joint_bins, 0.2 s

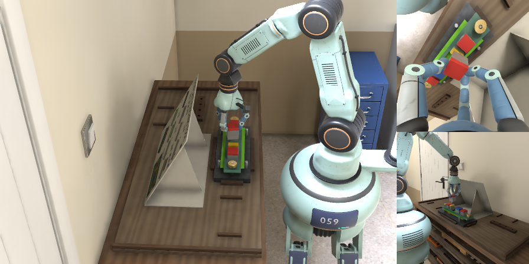R joints 112 11 124 10 48 -41, -143 -355 170, 1 -1 -100, 22 -98 1, 22, tips 0 -38 146, 5 8 142, -6 8 142. Torso joints 287. Base. Camera 1344 -292 1165, -82 -9 -56, -9 100 -3

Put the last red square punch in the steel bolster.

139 137 128 128 121 140 13 128 128 128 128 128 128 128 128 128 128 128 128 128
